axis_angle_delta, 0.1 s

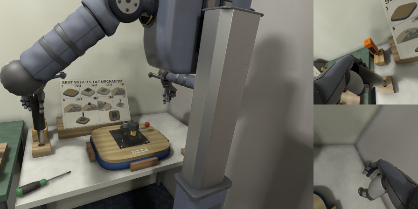R 532 -243 220, 0 0 -100, 57 -82 0, 41, tips 15 19 124, 24 75 125, 6 75 125, -10 40 66, -22 39 59. L 527 471 235, 0 0 -100, -91 -41 0, 42, tips 15 -18 124, 21 -75 125, 4 -76 125, -12 -69 121, -28 -71 109. Base. Camera -484 408 589, 82 -47 -31, -47 -88 8

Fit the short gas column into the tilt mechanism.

right position: -0.1 -0.1 0.0; rotation: 0.56 -0.83 -0.02 0.1; gripper: 4.0; thumb: 0.0 0.1 0.0; middle: 0.0 0.0 0.0; ring: 0.0 0.0 -0.1; little: 0.0 0.0 0.0
left position: -0.3 -1.8 3.4; rotation: -0.01 0.01 -1.00 1.0; gripper: 2.7; thumb: 0.2 -3.0 -0.8; index: -0.1 1.8 -0.4; middle: 0.0 1.2 -0.3; ring: 0.0 0.0 0.0; little: 0.0 0.0 0.0
base: 0.0 0.0 0.0
